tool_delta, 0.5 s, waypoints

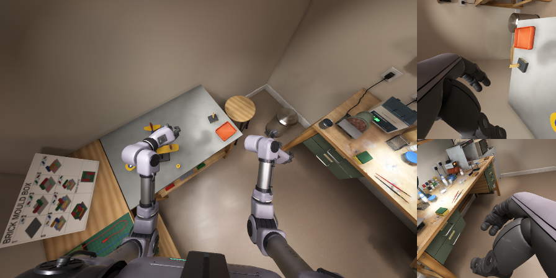R 385 673 207, 61 64 48, 58 5 -81, 46, tips 15 16 124, 23 77 126, 5 78 125, -14 78 122, -34 78 109. L -206 643 288, -21 67 71, -96 0 -28, 70, tips 15 -4 124, 24 -89 126, 5 -89 125, -11 -40 66, -27 -38 59. Base. Camera 984, 0 93 36, 100 0 0

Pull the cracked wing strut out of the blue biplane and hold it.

R500500500500500500501t500500500i500501500m500501500r500500500l500500500 L500500500500500500500t500500500i500500500m500500500r500500500l500500500 B498504537
